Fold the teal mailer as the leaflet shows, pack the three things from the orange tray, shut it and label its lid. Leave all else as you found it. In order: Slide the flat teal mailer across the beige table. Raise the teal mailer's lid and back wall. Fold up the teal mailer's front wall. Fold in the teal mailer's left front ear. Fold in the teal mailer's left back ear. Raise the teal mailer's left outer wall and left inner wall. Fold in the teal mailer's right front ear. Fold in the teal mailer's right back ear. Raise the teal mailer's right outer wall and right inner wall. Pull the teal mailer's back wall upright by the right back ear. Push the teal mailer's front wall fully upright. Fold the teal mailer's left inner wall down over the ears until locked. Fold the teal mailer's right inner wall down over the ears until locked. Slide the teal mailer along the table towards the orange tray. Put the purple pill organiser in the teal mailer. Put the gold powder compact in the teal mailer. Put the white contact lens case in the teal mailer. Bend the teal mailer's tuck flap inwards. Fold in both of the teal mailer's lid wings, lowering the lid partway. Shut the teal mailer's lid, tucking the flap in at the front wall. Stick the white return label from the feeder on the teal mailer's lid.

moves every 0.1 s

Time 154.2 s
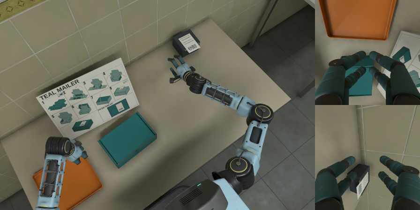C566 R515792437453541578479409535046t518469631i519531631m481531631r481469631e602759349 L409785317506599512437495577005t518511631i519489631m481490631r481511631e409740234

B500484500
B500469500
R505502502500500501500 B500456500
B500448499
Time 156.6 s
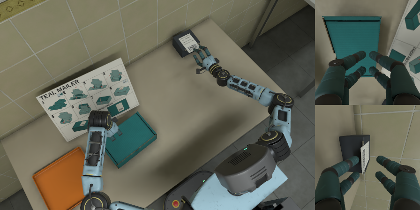C566 R549806464449516584492401514031t518477631i519524631m481524631r481476631e633777369 L444785342506599512437495577005t518511631i519489631m481490631r481511631e443740260

R490512520507501504500t500505500i500495500m500494500r500505500
R489505520504501502500t500505500i500495500m500494500r500505500
R493501512t500505500i500495500m500494500r500505500
R497499503t500505500i500495500m500494500r500505500
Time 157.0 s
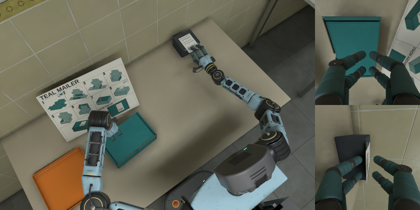C566 R545809471449509585495400508020t518483631i519519631m481517631r481481631e623786367 L444785343506599512437495577005t518511631i519489631m481490631r481511631e443740260

Rt500505500i500495500m500494500r500505500
R501499498t500505500i500495500m500494500r500505500
Rt500505500i500495500m500494500r500505500
Rt500505500i500495500m500494500r500505500
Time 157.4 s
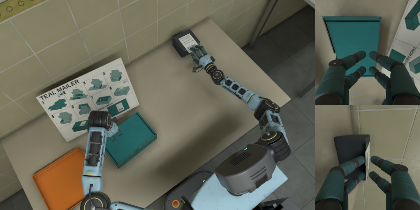C566 R545809471449509585495400508008t518489631i519513631m481510631r481487631e622786367 L444785342506599512437495577005t518511631i519489631m481490631r481511631e443740260

Rt500505500i500495500m500494500r500505500
Rt500505500i500495500r500505500
Ri500495500r500505500
Rt500502499i500497499m500495498r500503499
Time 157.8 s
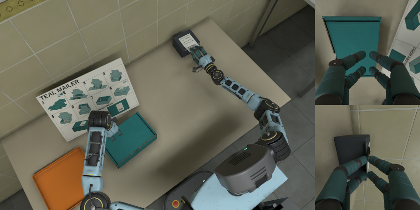C566 R545809471449509585495400508000t518494632i519509632m481506632r481492632e622786367 L444785342506599512437495577005t518511631i519489631m481490631r481511631e443740260

Rt500506496i500490495m500487493r500510495
Rt500511494i500483491m500480489r500516491
Rt500512494i500482490m500479488r500519490
R501498499
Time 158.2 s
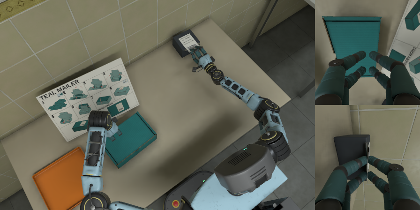C566 R545809471449509585495400508000t518495630i519506631m481505631r481493631e622786367 L444785342506599512437495577005t518511631i519489631m481490631r481511631e443740260

Ri500484491
R502498499
hold
hold
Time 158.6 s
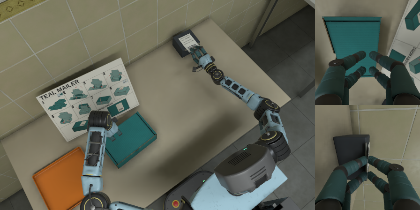C566 R545809471449509585495400508000t518495630i519506630m481505631r481494631e622786367 L444785342506599512437495577005t518511631i519489631m481490631r481511631e443740260

R501488498496500498500
R501477498492500496500
R504461497493500496500
R506450494
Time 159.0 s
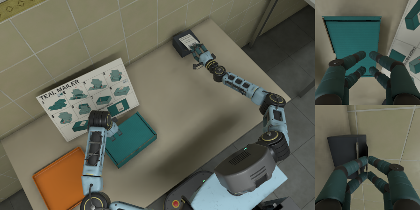C566 R546802471449516585492401513000t518495630i519506630m481505631r481493631e628776372 L444785342506599512437495577005t518511631i519489631m481490631r481511631e443740260

R502451488
R495461480499499500500
R484478468e509486501
R475491457500498500500
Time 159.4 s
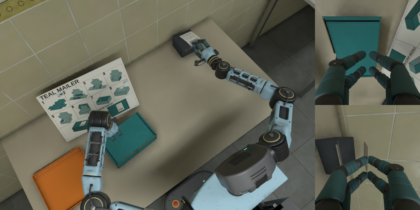C566 R544788464449517584491402515000t518495630i519506630m481505631r481493631e634767374 L444785342506599512437495577005t518511631i519489631m481490631r481511631e443740260

R468498448500498500500
R466500443500498500500
R465500441500498500500
R465499442500498500500e487512501
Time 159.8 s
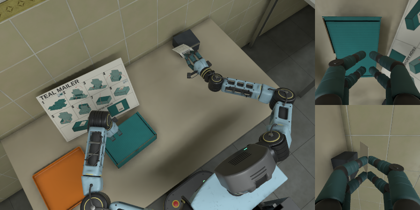C566 R533788445447518583490402515000t518495630i519506630m481505631r481493631e634769373 L444785342506599512437495577005t518511631i519489631m481490631r481511631e443740260

R465500442500498500500e483513502
R465500443500497501500e479515502
R466499443e476518501
R466499443501498500500e472519500
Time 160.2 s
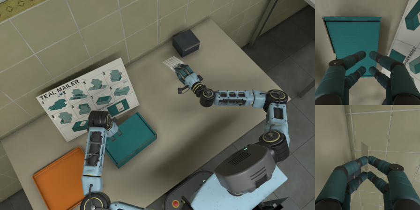C566 R520788424445518582490402515000t518495630i519506630m481505631r481493631e627774373 L444785342506599512437495577005t518511631i519489631m481490631r481511631e443740260

R466499443501498500500e467520499
R466500442500498500500e464521497
R466500442500498500500e461521495
R466499443500498500500e458520492
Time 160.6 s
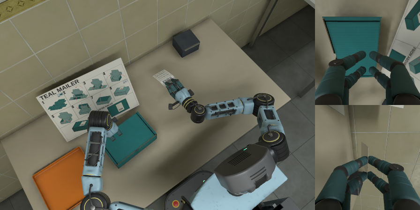C566 R508788403444518581490402514000t518495630i519506630m481505631r481493631e615781372 L444785342506599512437495577005t518511631i519489631m481490631r481511631e443740260

R466499443500498500500e456519490
R466499443500498500500e454518487
R466500443500498500500e453516484
R466500443500498500500e453514480
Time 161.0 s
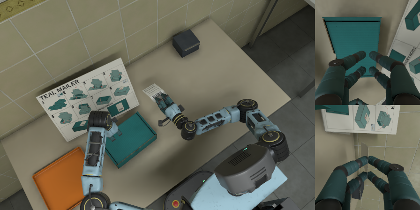C566 R497788385442518580489402514000t518495630i519506630m481505631r481493631e598788368 L444785342506599512437495577005t518511631i519489631m481490631r481511631e443740260

R467499443500497501500e453511477
R467499443e453509475
R467500443500498500500e453506472
R466500443500498500500e454503468
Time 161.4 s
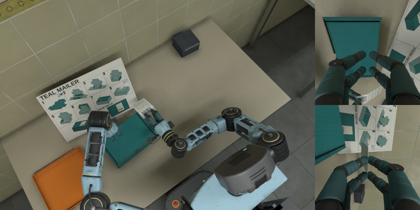C566 R483788362440517578489401514000t518495630i519506630m481505631r481493631e581792358 L444785342506599512437495577005t518511631i519489631m481490631r481511631e443740260

R466499441500497500500e455501464
R467499442e458498462
R473499452
R481499466500498500500
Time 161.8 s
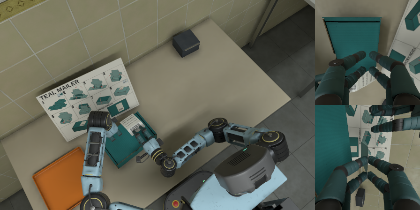C566 R471788342439517577489401513000t518495630i519506630m481505631r481493631e565791345 L444785342506599512437495577005t518511631i519489631m481490631r481511631e443740260

R491500482
hold
hold
hold
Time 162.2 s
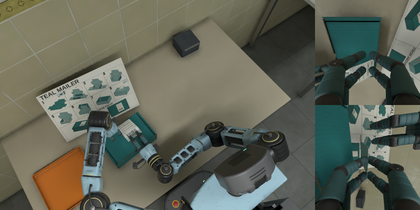C566 R469788337438517576489401513000t518495630i519506630m481505631r481493631e563791341 L444785342506599512437495577005t518511631i519489631m481490631r481511631e443740260

hold
hold
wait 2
R502500501
hold
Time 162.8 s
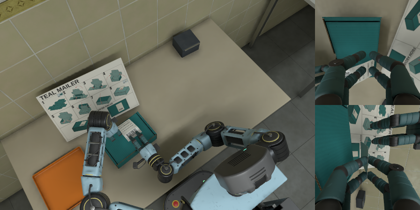C566 R469788337437517576489401513000t518495630i519506630m481505631r481493631e563791342 L444785342506599512437495577005t518511631i519489631m481490631r481511631e443740260

hold
hold
R502509500 L507500504
R502519500 L514502509500499500500
R502524500498500499500 L520506514
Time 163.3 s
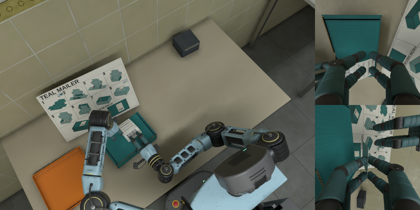C566 R469791337437517576489401513000t518495630i519506630m481505631r481493631e564792341 L446785343506599512437495577005t518511631i519489631m481490631r481511631e444740261

R501521500496499497500 L522509517
R501515500492499494500 L523513518
R502509499490500492500 L524516518
R502507498489500491500e498499498 L526519518
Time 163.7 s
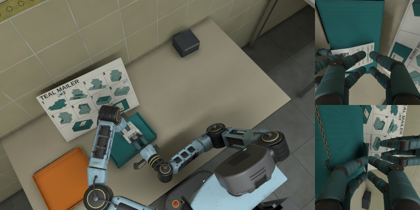C566 R469798337438527574483404521000t518495630i519506630m481505631r481493631e565794340 L453790350506599511436495577005t518511631i519489631m481490631r481511631e445742268

R502507498490500492500 L524521518
L517527513
L509532506
R501499500 L503528501
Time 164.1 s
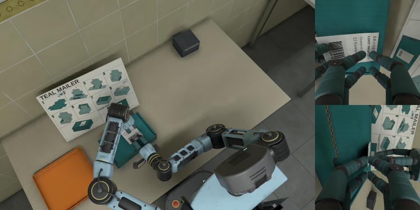C566 R469800337441538571476407529000t518495630i519506630m481505631r481493631e564793339 L460799355506599511436495577005t518511631i519489631m481490631r481511631e447746273

L501521499e500506499
Rt500510495i500484492m500479488r500518490 L501514499
L501510499
L501509499
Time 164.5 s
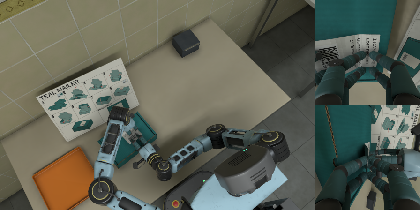C566 R469800337441538571476407529000t518495630i519506630m481505631r481494631e564793340 L460804355506599512436494577005t518511631i519490630m481490631r481511631e447747273

Li500499501
hold
hold
Rt500496499i500503500m500503500r500497500 Lt501500501i500498502
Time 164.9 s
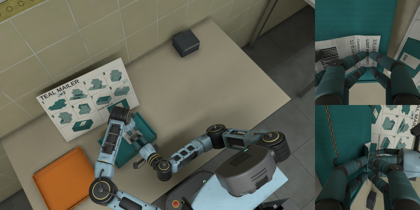C566 R469800337441538571476407529000t518495630i519506630m481505631r481494631e564793340 L460805355505599512436494577004t518511631i519490630m481490631r481511631e448748273

hold
Rt500496499m500503500r500497500 Li500497502
Rt500496499i500503500m500503500r500497500
Rt500496499i500503500m500503500r500497500 Lt500501501i500497502
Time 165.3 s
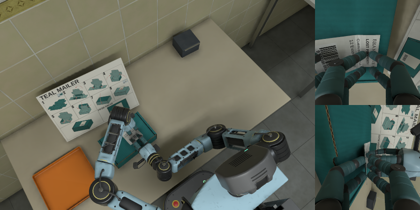C566 R469800337441537571476407529003t518490630i519509630m481507631r481491631e564793340 L460804355505599512436494577003t519510631i519490630m481490631r481511631e448748273

Rt500495499i500503500m500504500r500497500
Rt500493499i500503499m500505500r500497499 Lt500502501i500496503
hold
hold
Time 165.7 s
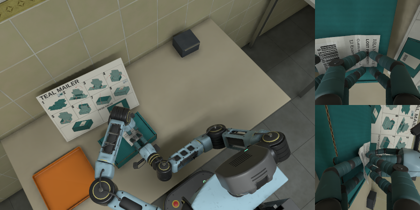C566 R469800337441537571476407529014t518482629i519512630m481512631r481486630e564793340 L460804355505599511436494577003t519510631i519491630m481490631r481511631e448748273

Li500495503
Rt500502502i500506501m500506501r500495500
Rt500504502m500506501
Ri500506501m500506501r500495500 Li500494503
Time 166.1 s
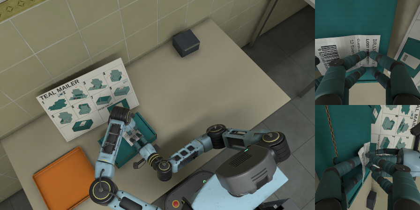C566 R469800337441537571476407529017t518482629i519515630m481516632r481483630e564793340 L460804355505599511436494577003t519510631i519491630m481490631r481511631e448748273

Rt501503502i500506501m500506501r500495500 Lt501502501
Rt501498503i500506501m500506501r500494501 Li500493503
Rt501494502i500505500m500506500r500494500
R499501501t500491501i500505500m500505500r500494501
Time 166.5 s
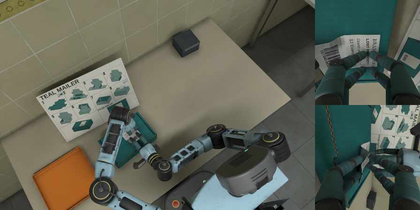C566 R470800337441537571476407529024t519482633i519522631m481523633r481477631e564793340 L460804355505599511436494577003t519511631i519491630m481490631r481511631e448748273

Rt500496498i500505500m500505500r500495500 Li500492504
Rt499496498i500504500r500498500
Rt499497498 Lt500503501
Rt499501498 Li500491504
